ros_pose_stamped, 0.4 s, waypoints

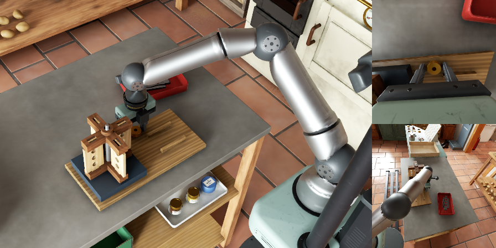R 503 346 31, 0 0 -100, 1 -100 0, 46. Base. Camera -283 911 1183, 47 -46 -75, -62 -78 9
pose: {position: {x: 0.5032, y: 0.3462, z: 0.0305}, orientation: {x: 1.000, y: 0.006, z: -0.002, w: 0.002}}
gripper: {position: 0.0456}
base: {forward: 0.0000, left: 0.0000, turn_left: 0.000}

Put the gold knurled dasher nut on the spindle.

gripper: {position: 0.0195}
